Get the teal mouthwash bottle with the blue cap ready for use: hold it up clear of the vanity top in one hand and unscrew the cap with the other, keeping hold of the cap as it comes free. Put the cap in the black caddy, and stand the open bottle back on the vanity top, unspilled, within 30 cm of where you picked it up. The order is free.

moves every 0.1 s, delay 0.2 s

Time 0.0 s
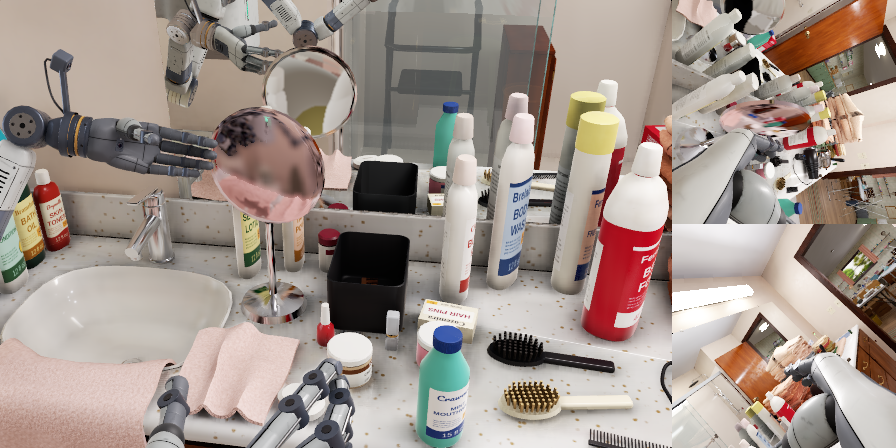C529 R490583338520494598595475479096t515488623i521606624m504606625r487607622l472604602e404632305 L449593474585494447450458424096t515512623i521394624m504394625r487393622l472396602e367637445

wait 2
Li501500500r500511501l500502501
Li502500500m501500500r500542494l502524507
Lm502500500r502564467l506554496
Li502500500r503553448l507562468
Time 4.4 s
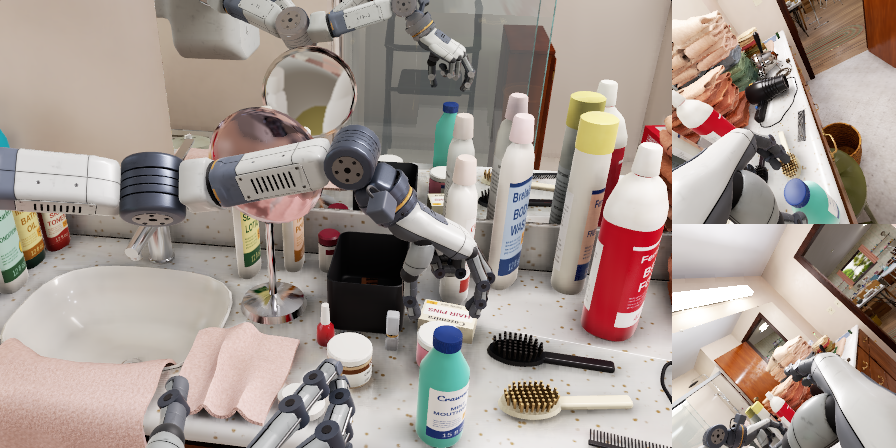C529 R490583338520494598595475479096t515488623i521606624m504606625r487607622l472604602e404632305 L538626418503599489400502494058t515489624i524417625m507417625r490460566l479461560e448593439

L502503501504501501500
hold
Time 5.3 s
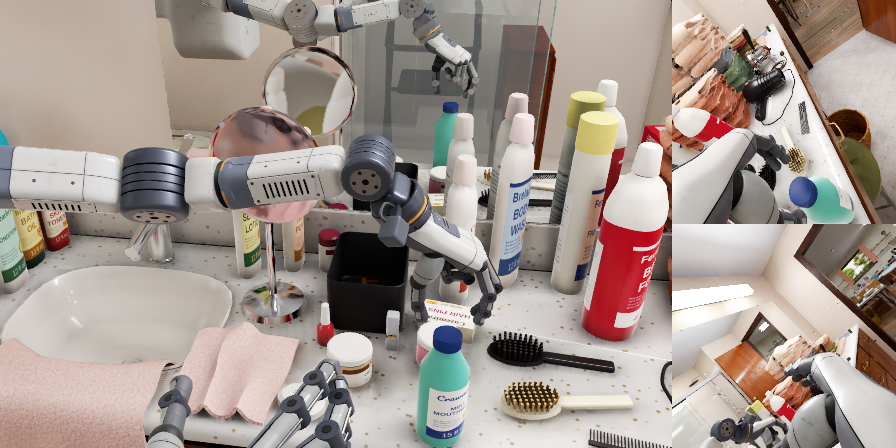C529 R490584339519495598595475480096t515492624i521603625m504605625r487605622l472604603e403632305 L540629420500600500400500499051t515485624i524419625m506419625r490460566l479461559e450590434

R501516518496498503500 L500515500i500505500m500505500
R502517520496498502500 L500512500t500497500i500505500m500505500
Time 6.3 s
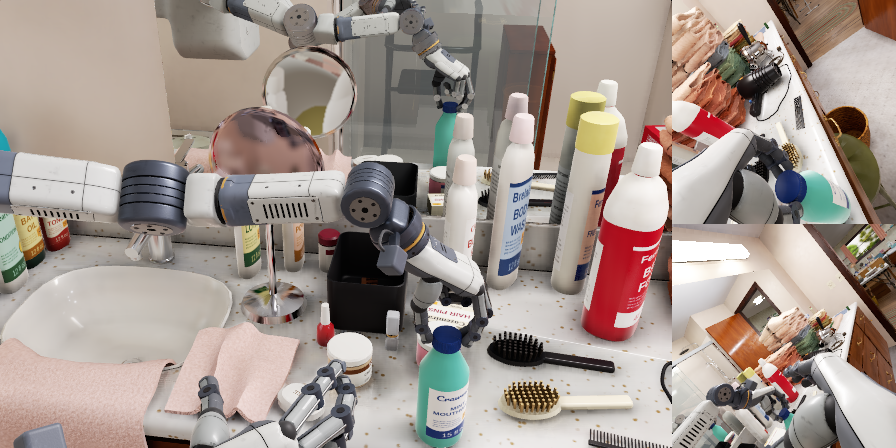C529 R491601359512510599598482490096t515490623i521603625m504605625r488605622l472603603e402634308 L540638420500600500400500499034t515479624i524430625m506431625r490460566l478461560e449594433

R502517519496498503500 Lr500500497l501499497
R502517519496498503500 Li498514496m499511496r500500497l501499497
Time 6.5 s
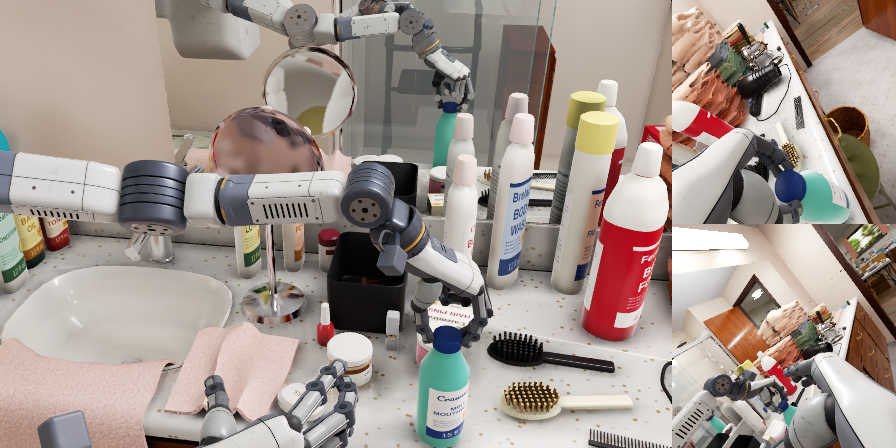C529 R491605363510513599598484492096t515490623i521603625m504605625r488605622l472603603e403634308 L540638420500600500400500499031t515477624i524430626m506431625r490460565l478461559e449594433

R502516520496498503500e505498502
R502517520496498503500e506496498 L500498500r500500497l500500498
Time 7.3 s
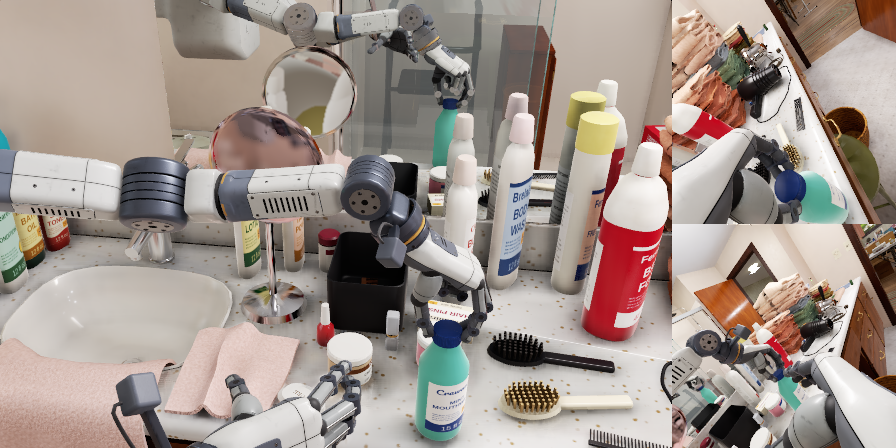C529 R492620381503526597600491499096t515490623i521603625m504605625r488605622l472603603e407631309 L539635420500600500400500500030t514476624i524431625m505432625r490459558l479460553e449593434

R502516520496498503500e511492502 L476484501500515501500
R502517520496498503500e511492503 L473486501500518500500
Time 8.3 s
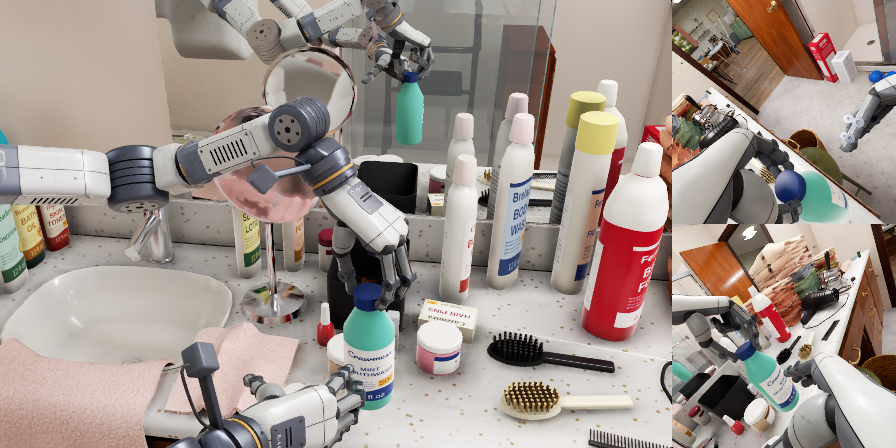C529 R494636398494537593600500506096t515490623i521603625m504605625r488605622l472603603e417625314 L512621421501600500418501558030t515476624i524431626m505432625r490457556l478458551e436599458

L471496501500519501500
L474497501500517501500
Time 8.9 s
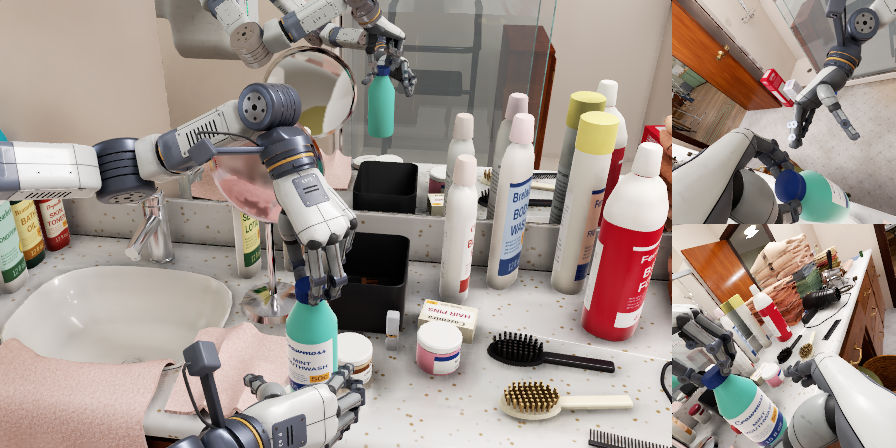C529 R494636399494538592600500507096t515490623i521603625m504605625r488605622l472603603e417625314 L495618421500600500447500585030t515476624i524431626m505432625r490457556l478458551e429599465

hold
L500499499500500500500
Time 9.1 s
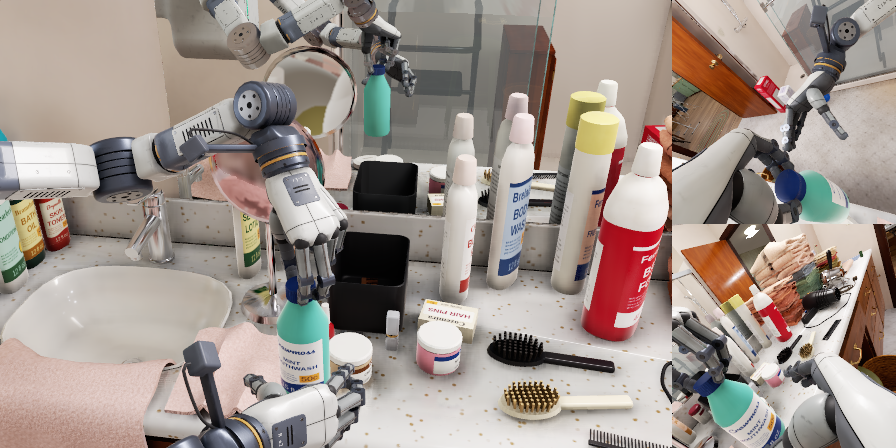C529 R494636399494538592600500507096t515490623i521603625m504605625r488605622l472603603e417625314 L492618421501600500452501588030t515476624i524431626m505432625r490457556l478458551e428599466

hold
hold
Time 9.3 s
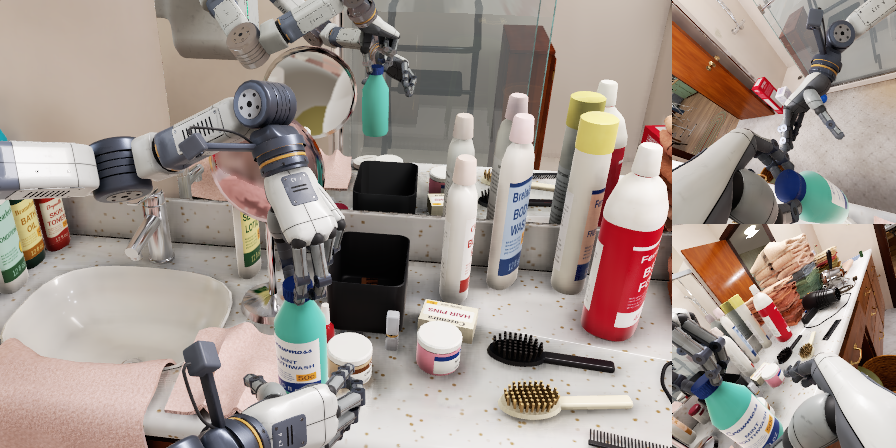C529 R494636399494538592600500507096t515490623i521603625m504605625r488605622l472603603e417625314 L492618421500600499453500588030t515476624i524431626m505432625r490457556l478458551e428599466

hold
hold
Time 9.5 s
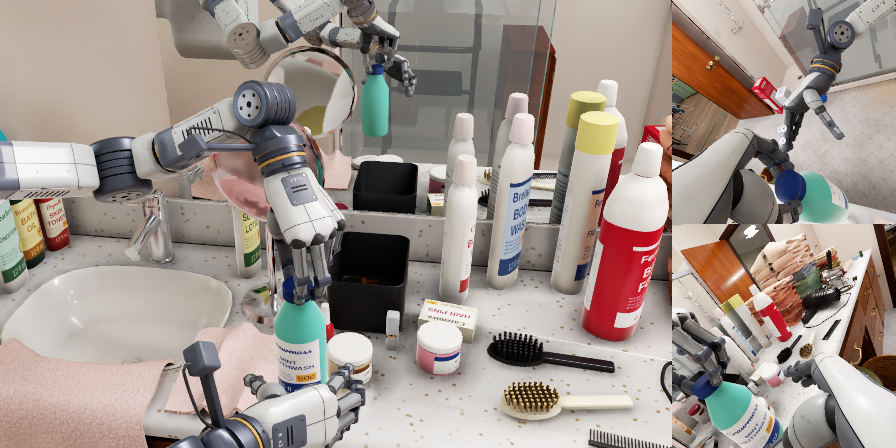C529 R494636399494538592600500507096t515490623i521603625m504605625r488605622l472603603e417625314 L492618421500600500453500588030t515476624i524431626m505432625r490457556l478458551e428599466

Li497514496m501510497
hold
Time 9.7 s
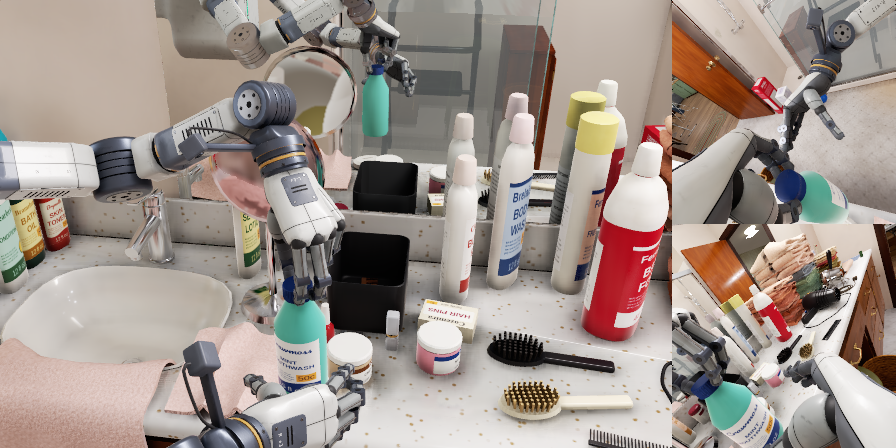C529 R494636399494538592600500507096t515490623i521603625m504605625r488605622l472603603e417625314 L492618421500600500452500588030t515476624i524431626m505432625r490457556l478458551e428599466

Rt500505501i500498500m500497500r500497500l500497501
R500501503t500507501i500496500m500495500r500495500l500496502
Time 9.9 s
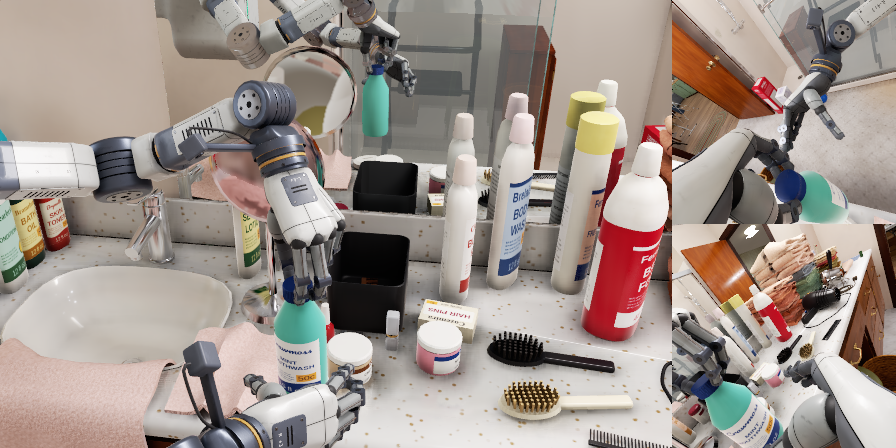C529 R494636399494538592600500507096t515490623i521603625m504605625r488605622l472603603e417625314 L492618421500600500452500588030t515476624i524431626m506432625r490457556l478458551e428599466

R500503508t500506501i500497500m500495500l500498501
R500505515i500501499m500495500r500495500
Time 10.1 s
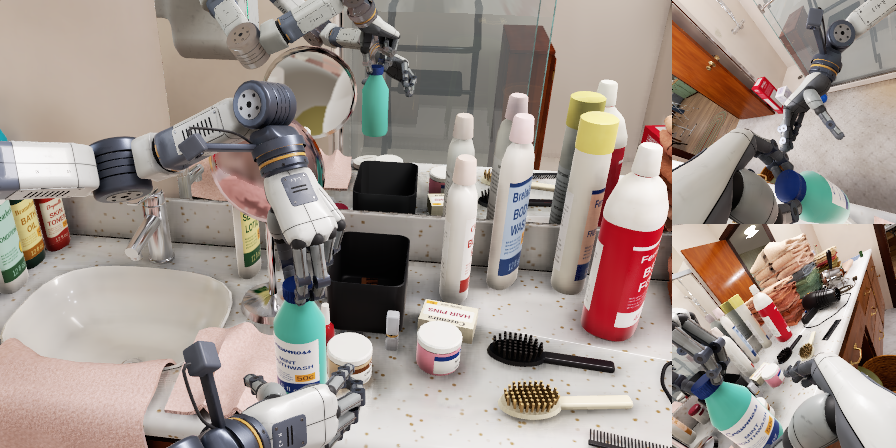C529 R494636399494538592600500507096t515490624i521602625m504604625r488604622l472603603e417625314 L492618421500600500452500588030t515476624i523431626m507432625r490457556l478458551e428599466

R500507521m500496500
R500509527500501500500i500504498
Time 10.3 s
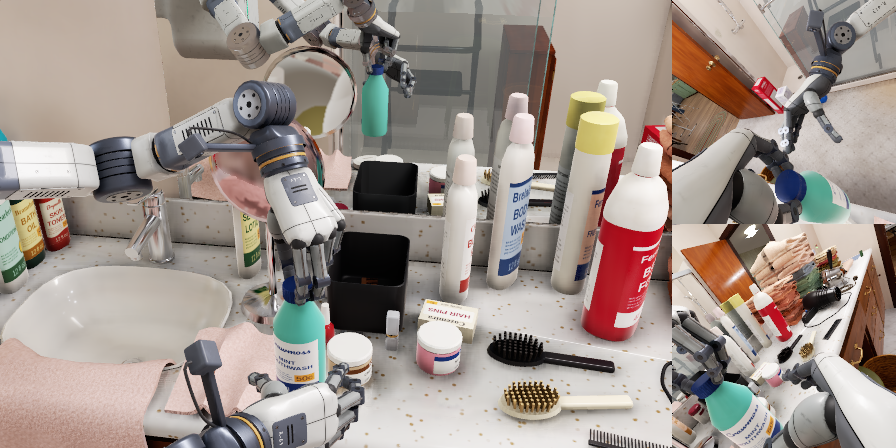C529 R494637400494538592600500507088t515495624i521596627m504600625r488600622l472600604e417625315 L492618421500600500452500588030t515476624i523431626m507432625r490457556l478458551e428599466

R499510532t500498500i500507498m500499500r500498500l500503498 L500499500
R499508534t500513501i500499500m500496500r500497500l500503499e508493521
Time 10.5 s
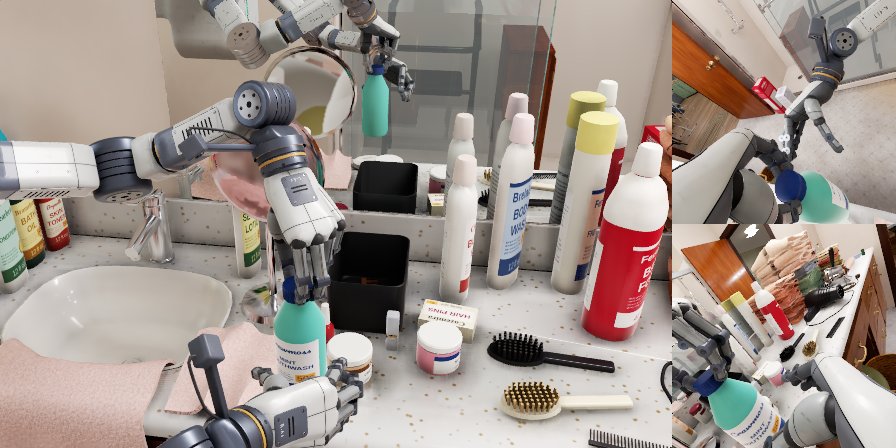C529 R494638405494538592600500507085t515497625i521595627m504598625r488598622l472601604e418625319 L492618421500600500452500588030t515476624i523431626m507432625r490457556l478458551e428599466

R499506533501500500500t500502499i500504498m500495500r500495500l501500500e512488517
R499503528t500500499m500495500r500495500l500499501e511488515
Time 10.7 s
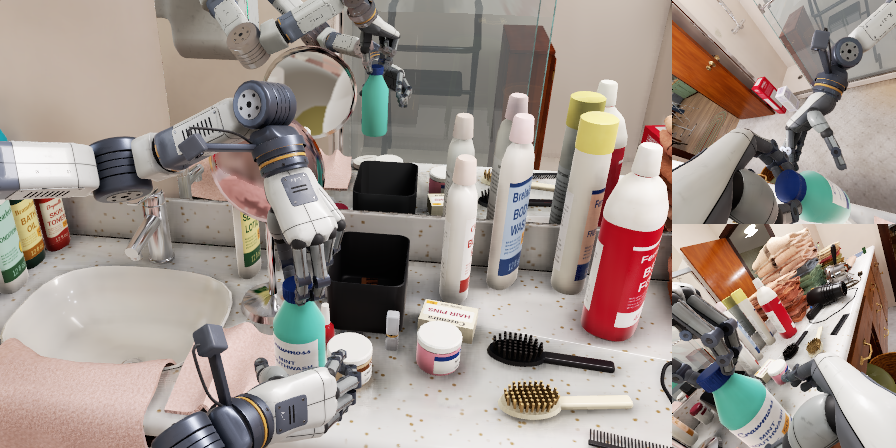C529 R493641412494538592600500506085t515497625i521596627m504597625r488597622l472601604e419625324 L492618421500600500452500588030t515476624i523431626m507432625r490457556l478458551e428599466

R499502524t500496498m500495500r500495500e508490515
R499500518t500501499i501505498m500495500r500495500l500499501e506492513
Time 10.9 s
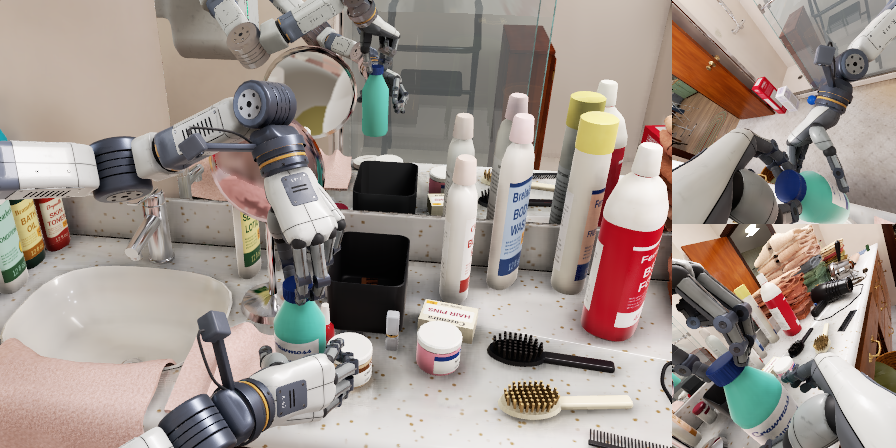C529 R493642419494537593600500507074t515504626i520593628m504594625r488594622l472603603e421622328 L492618421500600500452500588030t515476624i523431626m507432625r490457556l478458551e428599466

R499500514m500495500r500495500l500497502e504494510
R500500508t500505500m500495500r500495500e503495506
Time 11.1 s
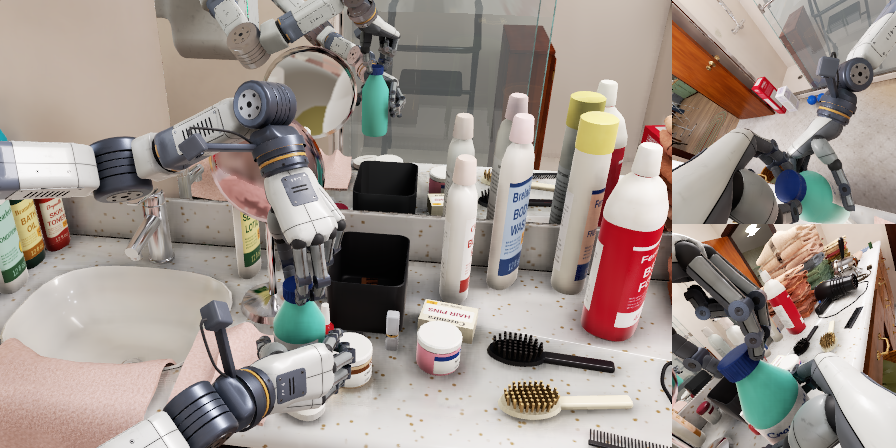C529 R493642424494537593600500506079t515499625i520595627m504591625r488591622l472602604e423620331 L492618421500600500452500588030t515476624i523431626m507432625r490457556l478458551e428599466

R500501504t500506500i500509498m500495500r500495500l500497502e503496503
R500500502t500506500m500495500r500495500l500495502e502497500
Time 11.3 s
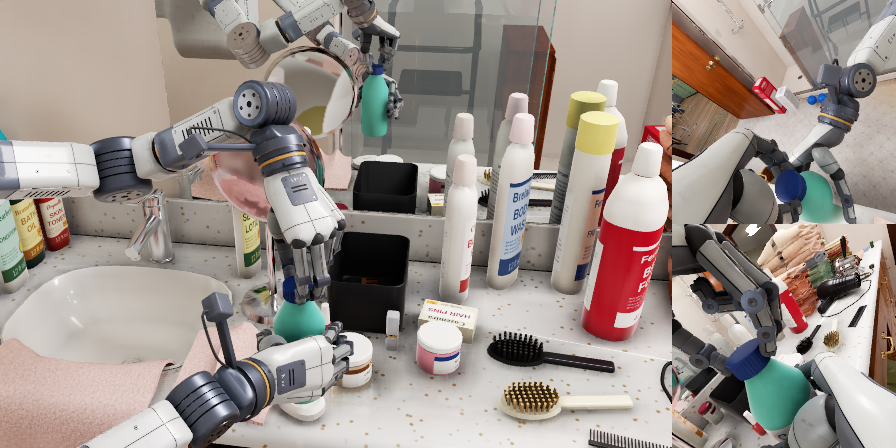C529 R492642427494537593600500506075t515502624i521595627m504588625r488588622l472601604e424619333 L492618421500600500452500588030t515476624i523431626m507432625r490457556l478458551e428599466

Rt500505500m500495500r500495500
Rt500505500m500495500r500495500l500498501
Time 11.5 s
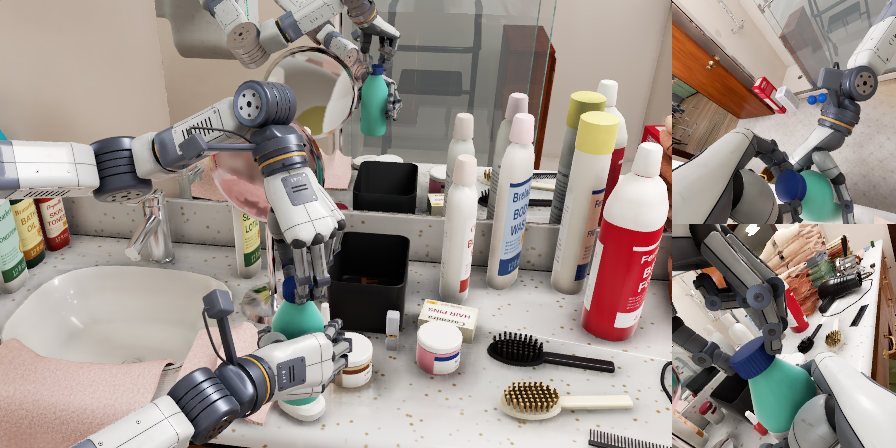C529 R492642428494537593600500506071t515504624i521596627m504585625r488585622l472598606e424618334 L492618421500600500452500588030t515476624i523431626m507432625r490457556l478458551e428599466

Rt500505500m500495500r500495500l501492502
Rm500495500r500495500l501489502
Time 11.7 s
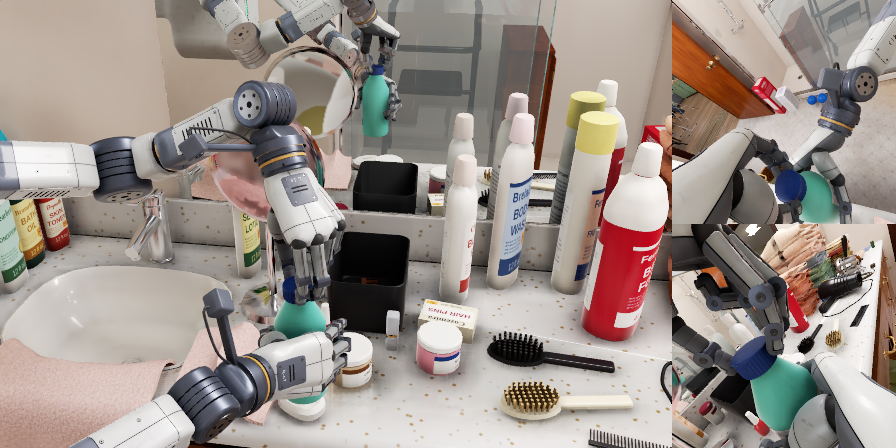C529 R492642429494537593600500506069t515508624i521601626m504582625r488582622l472595607e425618334 L492618421500600500452500588030t515476624i523431626m507432625r490457556l478458551e428599466

Rt500498500m500495500r500499500l500491502
Rm500495500r500501500l500494500
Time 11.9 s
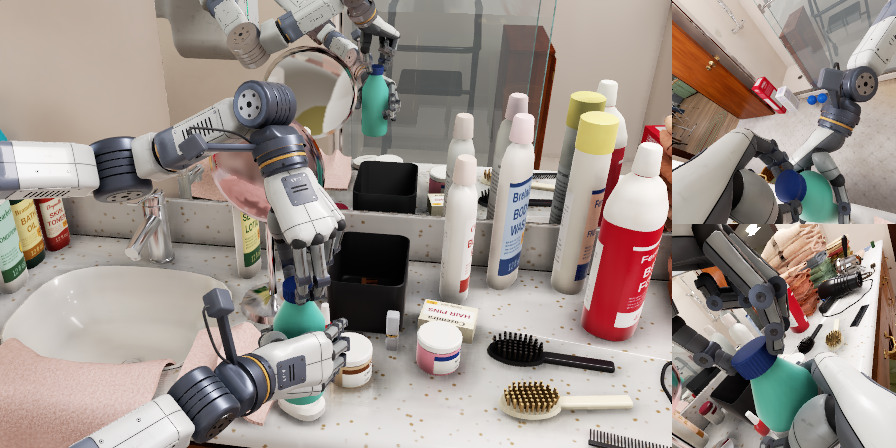C529 R492642429494537593600500506065t515511624i521602625m504579625r488579622l472593608e425618334 L492618421500600500452500588030t515476624i523431626m507432625r490457556l478458551e428599466

Rm500495500l500496500
Rm500495500l500496500
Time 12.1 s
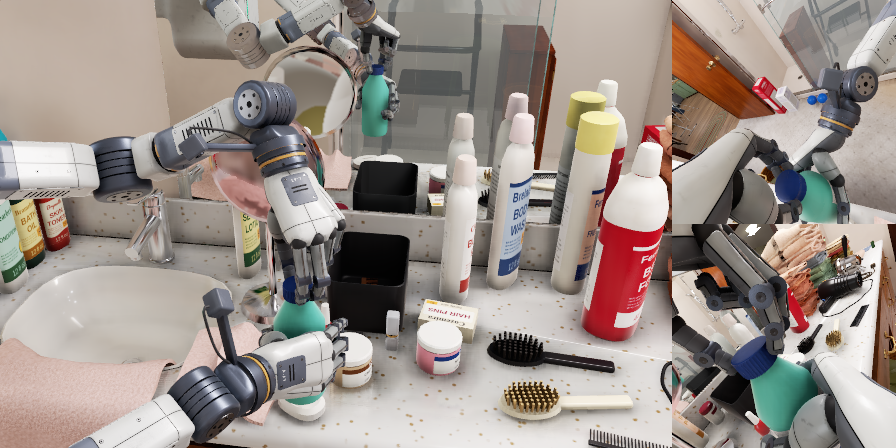C529 R492642429494537593600500506063t515511624i521602625m504576625r488578622l473584609e425618334 L492618421500600500452500588030t515476624i523431626m507432625r490457556l478458551e428599466

Rm500495500l500495500
Rm500495500
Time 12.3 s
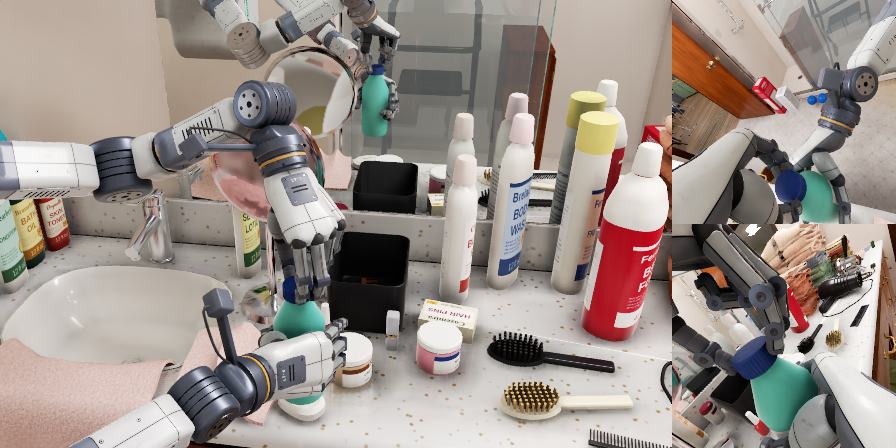C529 R492642429494537593600500506063t515509624i521602625m504573625r488579622l473582609e425618334 L492618421500600500452500588030t515476624i523431626m507432625r490457556l478458551e428599466

Rm500495500l500501500
Rm500495500
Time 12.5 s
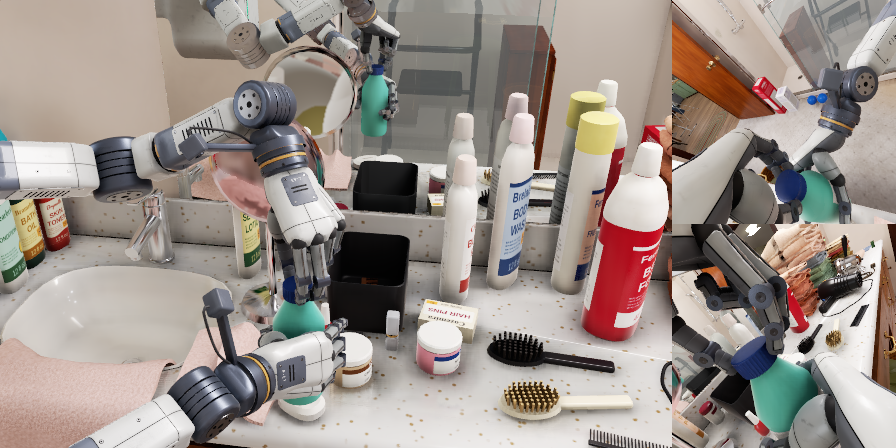C529 R492642429494537593600500506063t515508624i521602625m504570625r488579622l472580609e425618334 L492618421500600500452500588030t515476624i523431626m507432625r490457556l478458551e428599466

Rt500515499i500495501m500497498r500501500l500504500
Rt502534494i500485503m500493496l500502500
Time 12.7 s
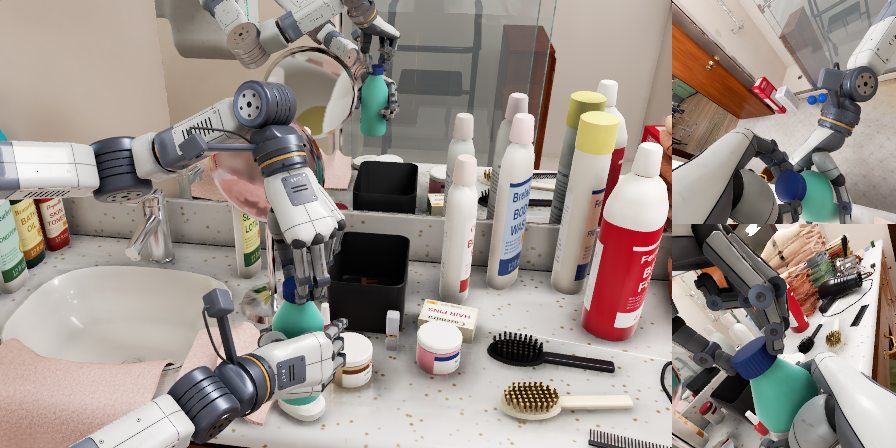C529 R492642429494537593600500506062t515508624i521602625m504567626r488579622l472579609e425618334 L492618421500600500452500588030t515476624i523431626m507432625r490457556l478458551e428599466

Rt504548486i499476503m500489494r500499500l501500500
Ri499479502m500485494r500498500l500498500 Lt504474492m499511496
